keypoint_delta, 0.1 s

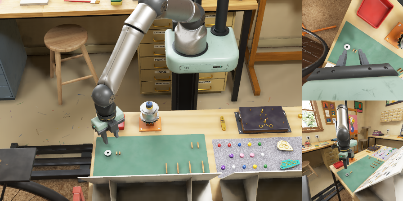R -185 1186 981, 1 100 1, 80 -1 60, 36. Base. Camera 1266, -2 71 70, 100 3 0

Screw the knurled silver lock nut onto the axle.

R486526486504499491491501505
